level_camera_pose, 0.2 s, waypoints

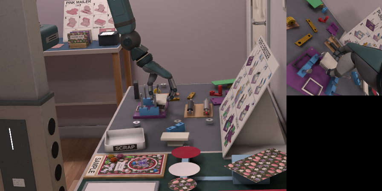R 24 533 1670, -9 99 -8, 99 8 -11, 42, tips 15 17 125, 23 74 126, 6 74 125. Base. Camera 591, -2 30 95, 100 8 0
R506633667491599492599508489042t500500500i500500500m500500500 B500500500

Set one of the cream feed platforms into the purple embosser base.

R506634667487599492599512489028t501516498i499492499m500492498
